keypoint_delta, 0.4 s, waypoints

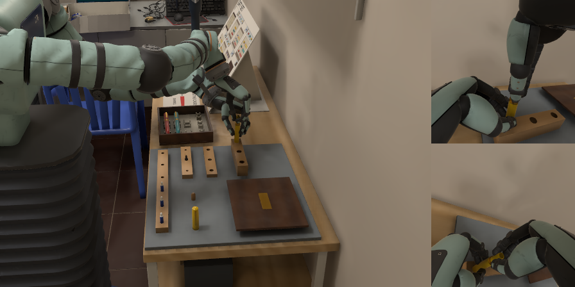R 55 552 1136, 0 100 0, 82 1 -57, 2, tips 12 32 104, 20 47 105, 5 45 104. L 54 595 1141, 7 57 -82, -100 0 -9, 6, tips 12 -30 104, 21 -49 106, 5 -48 105. Base. Camera 661, 0 48 88, 100 0 0

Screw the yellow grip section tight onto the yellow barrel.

R499499500505501495497501499t503505499i499496498m500499499 L499500499507501501494500500t501491497i499507497m499505498 B500500500
